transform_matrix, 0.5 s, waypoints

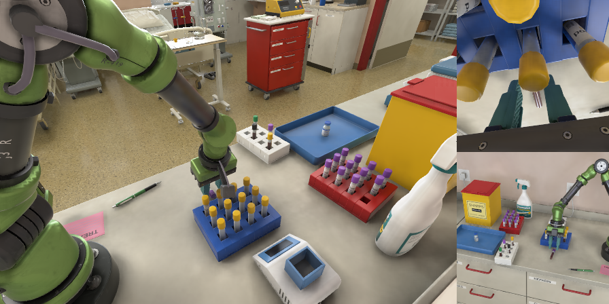R 341 73 35, -1 28 -96, -100 -1 1, 32. Camera 184 -331 477, 37 70 -61, 86 -50 -5
matrix: 0.005 -1.000 -0.008 0.341 -0.960 -0.007 0.279 0.073 -0.279 0.006 -0.960 0.035; gripper: 0.032

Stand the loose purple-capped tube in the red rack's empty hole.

matrix: 0.006 -1.000 -0.007 0.341 -0.960 -0.007 0.278 0.076 -0.278 0.005 -0.960 0.017
